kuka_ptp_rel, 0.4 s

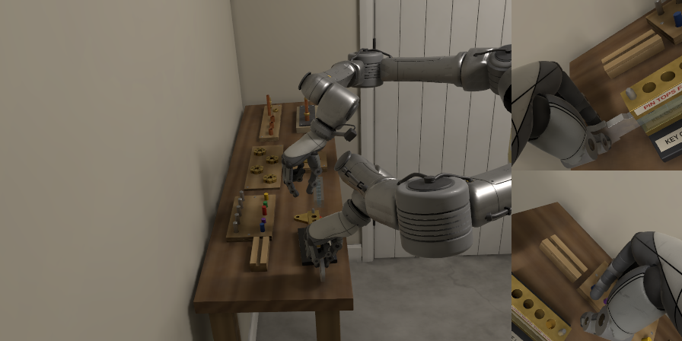R joints 75 46 -58 103 -123 77 -125, 627 -46 136, 0 0 -100, 96 28 0, 8, tips 16 33 134, 17 68 135, 7 47 81, -11 44 72. L joints 82 54 -86 117 -138 74 -80, 590 124 43, 10 -4 -99, -99 -11 -10, 0, tips 17 -40 134, 18 -58 136, 7 -49 68, -11 -46 60. Torso joints 702. Base. Camera 579 1118 810, 12 -88 -46, -99 -8 -10

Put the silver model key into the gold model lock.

R: PTP_REL {A1 -3.47, A2 4.85, A3 -0.18, A4 -6.24, A5 -0.65, A6 -4.67, A7 -2.54}
R: GRIP(8.9)
L: PTP_REL {A1 0.75, A2 -3.44, A3 0.84, A4 -2.99, A5 2.91, A6 0.68, A7 -0.67}
